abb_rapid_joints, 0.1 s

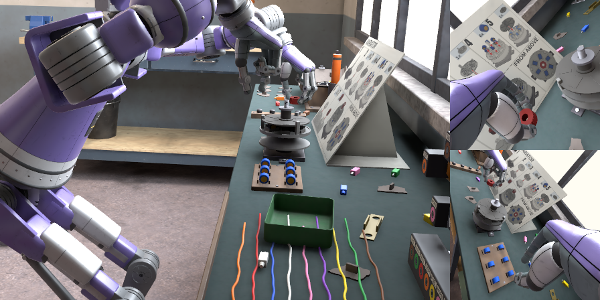R joints 141 77 -74 124 105 -77 12, 431 -223 213, 0 0 -100, 77 64 0, 10, tips 15 29 125, 16 64 125, 6 44 75, -10 40 66. L joints 114 58 -65 116 75 -74 29, 533 169 116, 0 0 -100, -89 46 0, 22, tips 15 -26 124, 23 -63 125, 6 -64 126, -10 -43 56. Torso joints 302. Base. Camera 448 -1292 400, -7 96 -29, 100 7 2
T_ROB_R: MoveAbsJ [140.7,76.8,-74.4,123.8,104.5,-77.2,11.7], vmax, fine, tool0;
T_ROB_R: g_MoveTo 9.6;
T_ROB_R: Set_thumb [14.8,29.1,124.6];
T_ROB_R: Set_index [15.5,63.7,125.1];
T_ROB_R: Set_middle [6.2,43.7,74.7];
T_ROB_R: Set_ring [-10.1,40.3,66.0];
T_ROB_L: MoveAbsJ [114.0,58.5,-64.9,116.0,74.6,-74.2,29.0], vmax, fine, tool0;
T_ROB_L: g_MoveTo 22.2;
T_ROB_L: Set_thumb [15.4,-26.0,124.2];
T_ROB_L: Set_index [23.4,-62.9,125.1];
T_ROB_L: Set_middle [5.7,-63.6,125.6];
T_ROB_L: Set_ring [-10.1,-42.7,55.9];
Set_torso [301.8];
Set_base [0.0,0.0,0.0];

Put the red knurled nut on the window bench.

T_ROB_R: MoveAbsJ [141.1,76.6,-74.1,123.6,104.7,-77.6,11.7], vmax, fine, tool0;
T_ROB_R: g_MoveTo 9.7;
T_ROB_R: Set_thumb [14.8,29.7,123.7];
T_ROB_R: Set_index [15.4,64.3,125.1];
T_ROB_R: Set_middle [6.1,43.0,73.8];
T_ROB_R: Set_ring [-10.1,40.0,66.5];
T_ROB_L: MoveAbsJ [109.7,60.2,-69.0,116.7,70.5,-67.1,27.1], vmax, fine, tool0;
T_ROB_L: g_MoveTo 7.3;
T_ROB_L: Set_thumb [15.4,-39.0,120.2];
T_ROB_L: Set_index [22.4,-57.9,123.1];
T_ROB_L: Set_middle [5.7,-56.7,122.6];
T_ROB_L: Set_ring [-10.1,-43.3,55.9];
Set_torso [299.3];
Set_base [0.1,-0.2,0.0];
